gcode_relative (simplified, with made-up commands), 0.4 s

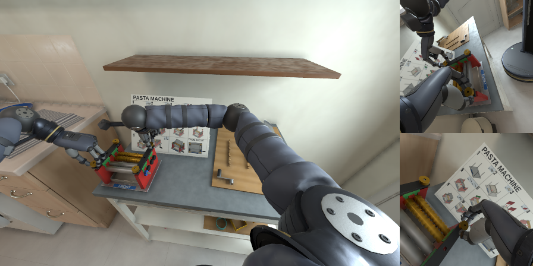R 603 -102 142, 0 0 -100, 92 -40 0, 21, tips 14 26 124, 24 62 126, 6 62 126, -10 42 56, -22 42 51. L 614 108 142, 0 0 -100, 40 92 0, 21, tips 16 -28 125, 24 -64 126, 6 -64 125, -10 -42 56, -22 -42 51. Base. Head -33 39. Camera 123 -48 546, 65 -43 -63, -55 -84 0

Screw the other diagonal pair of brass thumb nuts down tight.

T1 G91 G1 X-0.3 Y0.3 Z-1.2 A0.3 B0.3 C35.1 S30.3
T1 M100 (thumb) 0.1 -1.0 0.0
T1 M100 (index) 0.1 7.6 -0.9
T1 M100 (middle) -0.1 8.4 -0.5
T1 M100 (ring) 0.1 -1.0 4.1
T1 M100 (little) 0.4 -1.1 4.3
T2 G91 G1 X0.2 Y0.3 Z-0.4 A0.2 B-0.2 C34.8 S28.7
T2 M100 (thumb) 0.1 2.7 0.2
T2 M100 (index) 0.0 -4.5 0.1
T2 M100 (middle) 0.0 -3.1 -0.3
T2 M100 (ring) 0.2 0.6 2.2
T2 M100 (little) -0.4 1.0 1.0
